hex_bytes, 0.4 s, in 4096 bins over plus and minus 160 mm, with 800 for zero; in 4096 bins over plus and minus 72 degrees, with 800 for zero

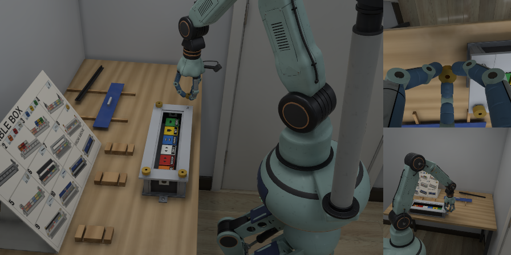R 32 719 1168, 0 100 0, -60 0 -80, 18, tips 0 -16 146, 14 8 146, -16 9 146. Base. Camera 1620, 3 59 80, 100 -6 0

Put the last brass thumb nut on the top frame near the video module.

8C796E7467FD8033B7FA6800800800800800800800800800800800800
